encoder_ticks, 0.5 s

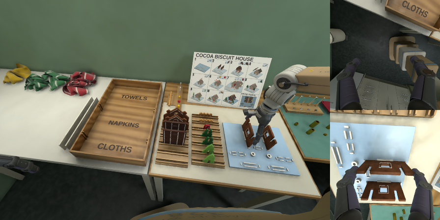R joints 85 61 -120 74 -56 6 128, 358 -526 79, 0 -1 -100, 93 -38 0, 126, tips 0 -71 147, 0 72 147. L joints 139 51 -129 133 -72 22 -105, 292 328 313, 1 0 -100, 0 -100 0, 121, tips 0 69 146, 0 -69 147. Torso joints 659. Base. Camera 91 -21 673, 63 -17 -76, -26 -97 0
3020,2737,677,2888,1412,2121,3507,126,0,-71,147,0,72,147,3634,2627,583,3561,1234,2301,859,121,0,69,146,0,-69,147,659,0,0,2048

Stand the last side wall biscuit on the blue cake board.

3020,2737,677,2889,1413,2120,3508,126,0,-81,143,0,81,143,3634,2627,583,3561,1234,2301,859,120,0,69,146,0,-68,146,659,0,0,2048
